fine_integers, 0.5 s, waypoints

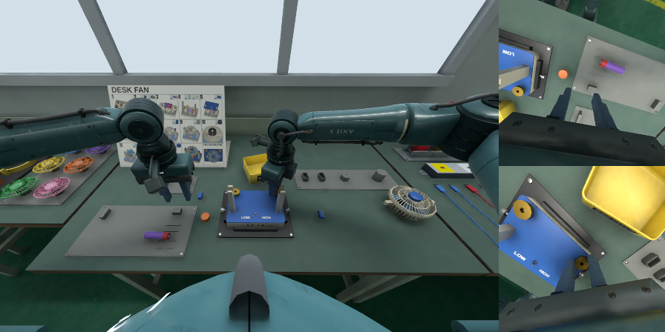R 439 -77 61, 0 -1 -100, 85 -53 0, 23. L 378 183 107, 0 0 -100, -8 100 0, 39. Base. Head 0 42. Camera 113 0 448, 74 0 -67, 0 -100 0
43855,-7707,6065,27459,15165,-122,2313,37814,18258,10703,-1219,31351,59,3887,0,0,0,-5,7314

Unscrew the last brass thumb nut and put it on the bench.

43852,-7921,7626,27514,14968,-188,1513,37913,17953,12202,-1220,31352,62,3887,-12,3,-1,-9,7298
